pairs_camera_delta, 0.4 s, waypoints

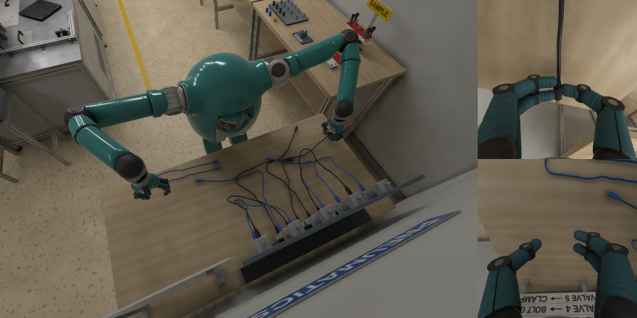R -318 133 826, -2 48 88, 92 -34 21, 50, tips 0 -34 146, 12 33 147, -12 33 147. L 482 -127 1145, 12 37 92, -61 -70 36, 6, tips 0 13 130, 12 -9 130, -12 -11 131. Base. Camera 974, 2 -47 -88

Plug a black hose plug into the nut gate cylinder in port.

R: position x=+0 y=+0 z=+0 grip=+1 thumb thumb_x=+0 thumb_y=+0 thumb_z=+0 index index_x=+0 index_y=+0 index_z=+0 middle middle_x=+0 middle_y=+0 middle_z=+0 | L: position x=-23 y=-40 z=-120 rotation rx=-0.3 ry=+10.5 rz=+20.6 grip=-6 thumb thumb_x=+0 thumb_y=-15 thumb_z=-9 index index_x=+0 index_y=+11 index_z=-6 middle middle_x=+0 middle_y=+13 middle_z=-7 | base forward=+0 left=+0 turn_left=+0.0
